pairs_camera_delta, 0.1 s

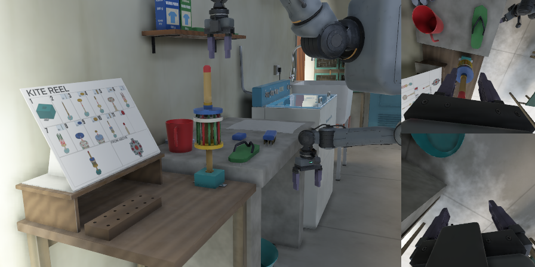R 447 218 1572, 3 98 21, 95 -9 30, 94. L 67 -277 1314, 3 98 21, 90 7 -43, 50. Base. Camera 1147, -3 -98 -21

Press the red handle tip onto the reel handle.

R: position x=+0 y=+0 z=+0 | L: position x=+0 y=+0 z=-1 rotation rx=+0.0 ry=+0.0 rz=-0.1 | base forward=+0 left=+0 turn_left=+0.0
